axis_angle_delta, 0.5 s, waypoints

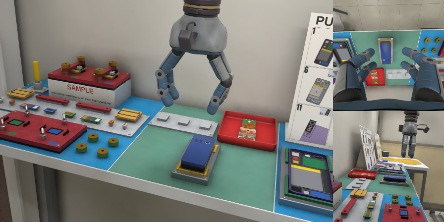R 705 -167 160, 0 0 -100, 0 100 0, 61, tips 18 -38 147, 18 38 146, -18 38 147, -18 -38 147. Camera 141 -288 391, 87 26 -41, 31 -95 6

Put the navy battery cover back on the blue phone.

done
